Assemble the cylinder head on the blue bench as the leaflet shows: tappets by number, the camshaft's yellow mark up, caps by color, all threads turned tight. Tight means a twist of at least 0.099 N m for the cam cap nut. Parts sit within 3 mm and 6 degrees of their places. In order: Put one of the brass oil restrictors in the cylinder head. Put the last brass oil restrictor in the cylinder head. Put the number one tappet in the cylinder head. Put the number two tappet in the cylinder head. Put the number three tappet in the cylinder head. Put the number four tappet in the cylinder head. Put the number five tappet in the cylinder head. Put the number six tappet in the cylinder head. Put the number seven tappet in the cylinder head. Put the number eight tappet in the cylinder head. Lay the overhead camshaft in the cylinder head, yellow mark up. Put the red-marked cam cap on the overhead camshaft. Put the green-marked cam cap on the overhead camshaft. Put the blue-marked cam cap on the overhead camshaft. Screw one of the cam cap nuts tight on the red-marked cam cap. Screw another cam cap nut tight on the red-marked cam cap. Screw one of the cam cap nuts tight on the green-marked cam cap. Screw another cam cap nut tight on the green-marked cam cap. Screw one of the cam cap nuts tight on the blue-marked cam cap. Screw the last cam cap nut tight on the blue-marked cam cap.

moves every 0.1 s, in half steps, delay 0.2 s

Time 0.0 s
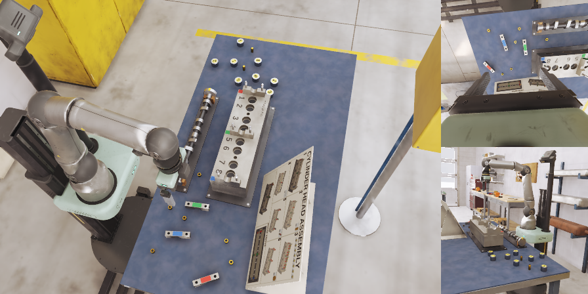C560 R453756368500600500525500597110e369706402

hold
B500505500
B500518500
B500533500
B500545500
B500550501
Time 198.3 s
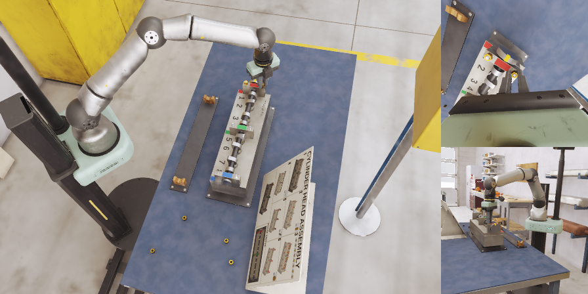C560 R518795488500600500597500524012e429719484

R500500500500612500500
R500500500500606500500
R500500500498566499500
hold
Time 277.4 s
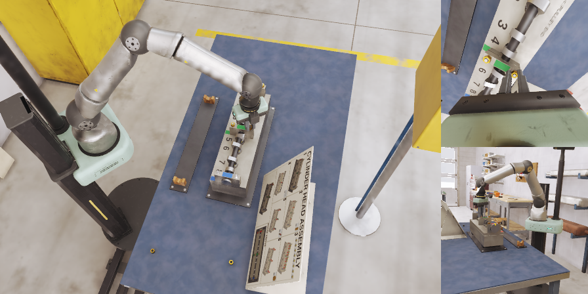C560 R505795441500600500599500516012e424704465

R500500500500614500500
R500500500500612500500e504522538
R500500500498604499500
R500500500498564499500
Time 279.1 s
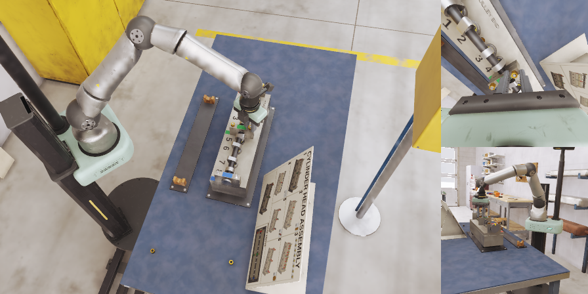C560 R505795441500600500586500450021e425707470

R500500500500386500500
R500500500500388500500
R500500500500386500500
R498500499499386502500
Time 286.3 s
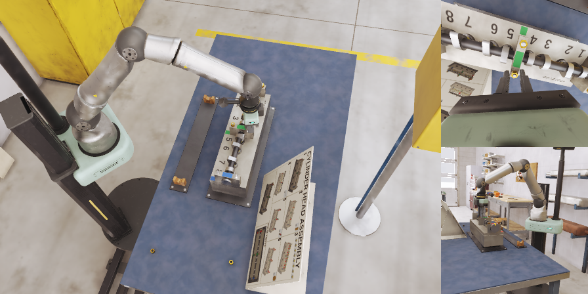C560 R505795441500600499471501596021e423700451

R500500500499390502500
R500502500500390500500
R500500500502392501500
R500500500500418500479
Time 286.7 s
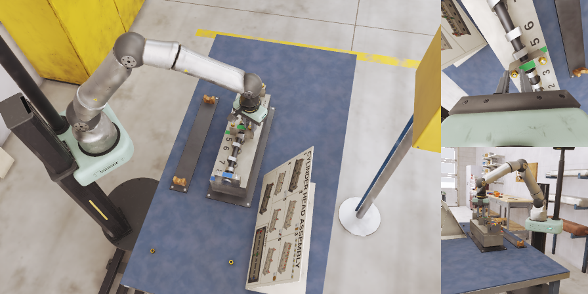C560 R505795441500600499409500542021e422700445

R500500500500462500500
hold
R500500500
R500500500500524500500
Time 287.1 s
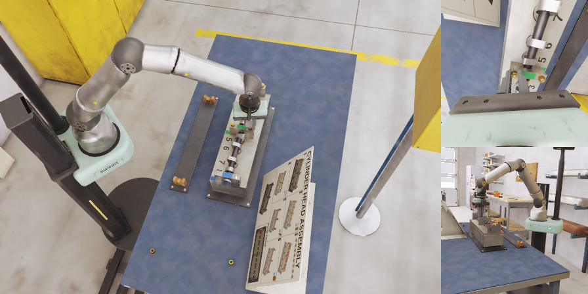C560 R505795441500600500400500495012e422700442

R500500500500568500500
R500500500500596500500
R500500500500604500500
R500500500500606500500
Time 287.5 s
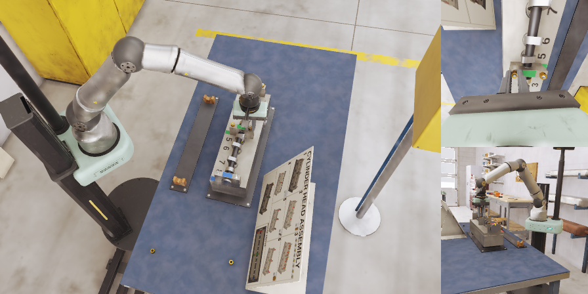C560 R505795441500600500402500520012e423700443

R500500500500606500500
R500500500500606500500
R502500501498606499500e503504535
R502500501498606499500
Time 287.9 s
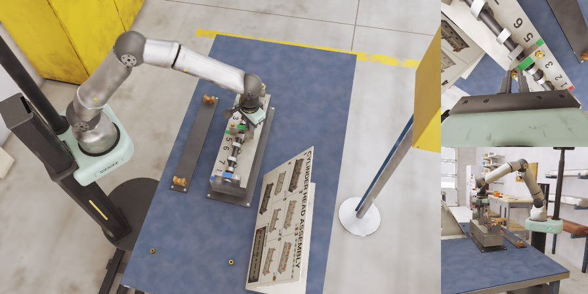C560 R505795441500600500455500590012e423700451

R500500500500604500500
R501500498501604498500
R501500498501606498500
R501500498500606500500
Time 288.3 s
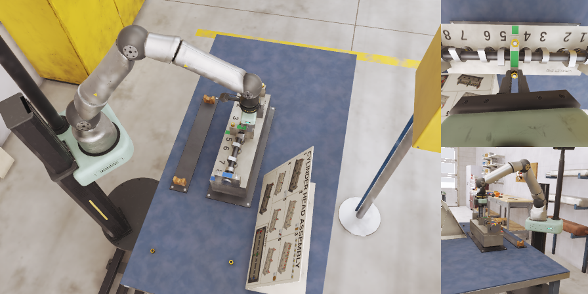C560 R505795441500600500535500594012e423702457

R501500498500604500500
R501500498498604499500
R501500498498606499500
R501500498498606499500e505516536
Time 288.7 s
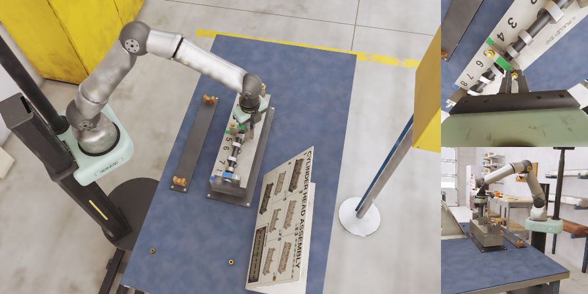C560 R505795441500600500592500540012e424704464

R501500498500606500500
R501500498500606500500
R501500498498606499500
R501500498498596499500
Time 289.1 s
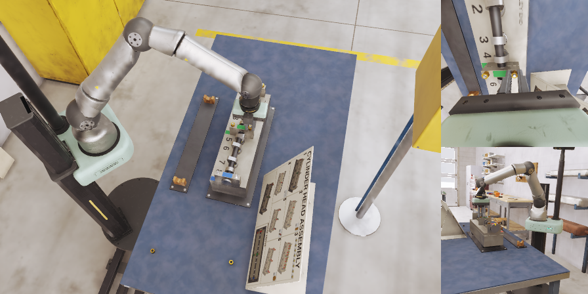C560 R505795441500600500592500460012e425707470

R500500500498580499500
R500500500498566499500
R500500500500556500500
R500500500500548500500
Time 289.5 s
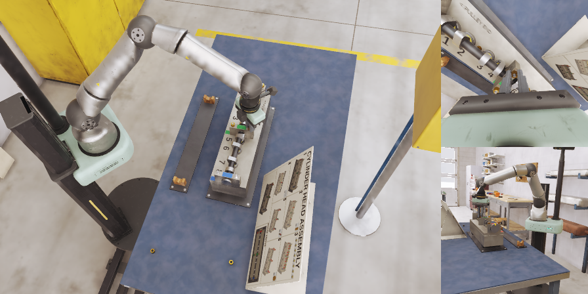C560 R505795441500600500551500414012e426709475

R500500500500540500500
R500500500500528500500
hold
R498500499500504500500
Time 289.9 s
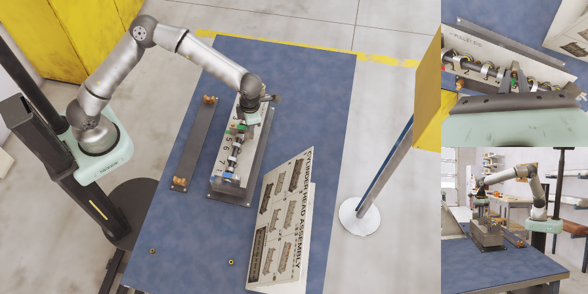C560 R505795441500600500515500401013e427712478

hold
hold
R500500500500500500510
R500500500500500500508
hold
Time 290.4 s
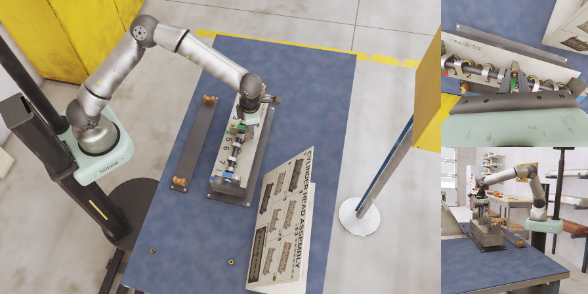C560 R505795441500600500512500401013e427712478

hold
hold
hold
R496482498500498500500
R493466492500490500500
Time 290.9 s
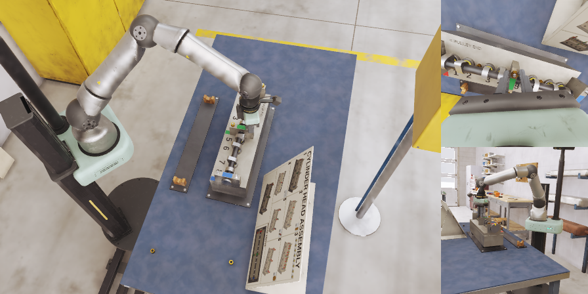C560 R505795441500600500512500401021e427712478

R475468473500470500500
R455480450500448500500e474464476
R442488432500436500500e468458465
R434496424500434500510
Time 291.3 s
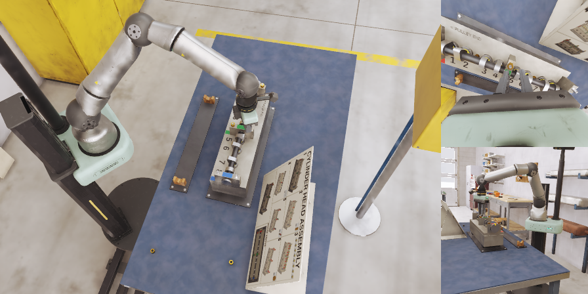C560 R500789435500600500534500406021e422706474

R431498422499434502500
R431498422499434502500
R431500422500434500500
R431500422500434500500
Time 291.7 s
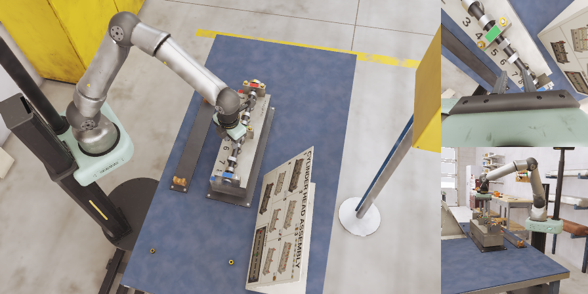C560 R485789418500600500576500435031e414696463

R431498422499434502500
R431498422499434502500
R431500422500434500500
R429500421500434500500
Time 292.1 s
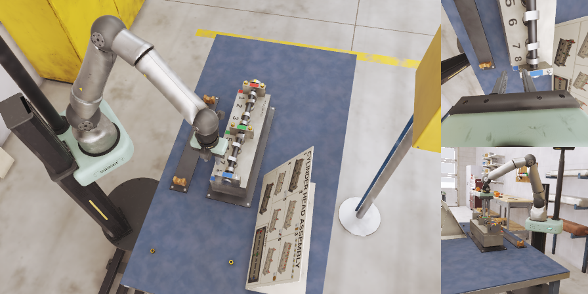C560 R470789400500600500598500480031e406689451

R431498422499434502500
R433498423499432502500
R431500422500432500500
R431504422500432500500
